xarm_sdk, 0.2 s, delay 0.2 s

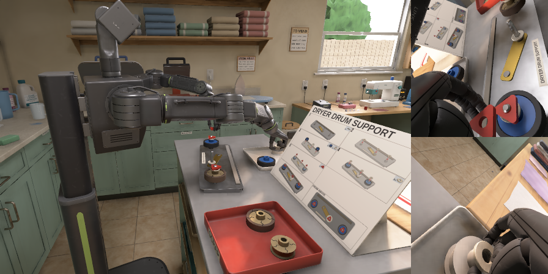R 729 -112 21, 0 0 -100, 98 -18 0, 10, tips 14 23 90, 15 55 90, 5 37 57, -8 34 52, -17 33 47. L 493 86 111, 0 0 -100, -13 99 0, 29, tips 13 -19 104, 19 -61 105, 5 -61 105, -9 -36 47, -18 -35 43. Base. Camera -36 -900 434, 42 85 -31, 90 -45 -1
right.set_servo_cartesian([729.1, -112.0, 20.6, 179.9, 0.0, 79.9])
right.set_gripper_position(107)
right.move_thumb(14.4, 23.3, 89.7)
right.move_index(14.8, 55.4, 90.4)
right.move_middle(5.3, 36.7, 56.7)
right.move_ring(-8.3, 33.8, 52.0)
right.move_little(-17.3, 33.2, 46.9)
left.set_servo_cartesian([492.7, 85.6, 110.5, -180.0, 0.0, -172.4])
left.set_gripper_position(306)
left.move_thumb(12.8, -19.1, 104.5)
left.move_index(19.3, -60.7, 105.3)
left.move_middle(5.3, -60.7, 105.2)
left.move_ring(-8.7, -35.9, 47.3)
left.move_little(-18.4, -35.1, 43.1)
base.move(0.0, 0.0, 0.0)

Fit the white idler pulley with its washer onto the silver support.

right.set_servo_cartesian([716.8, -112.3, 75.3, 180.0, 0.1, 83.1])
right.set_gripper_position(0)
right.move_thumb(14.9, 29.3, 88.3)
right.move_index(15.8, 48.8, 88.8)
right.move_middle(5.3, 36.7, 54.0)
right.move_ring(-8.2, 33.7, 48.8)
right.move_little(-17.3, 33.1, 45.0)
left.set_servo_cartesian([493.0, 85.6, 110.4, -180.1, 0.0, -172.4])
left.set_gripper_position(148)
left.move_thumb(13.3, -29.0, 102.5)
left.move_index(19.1, -54.7, 104.3)
left.move_middle(5.2, -56.7, 104.2)
left.move_ring(-8.8, -36.1, 47.1)
left.move_little(-18.1, -35.1, 43.2)
base.move(0.1, 0.1, 0.0)
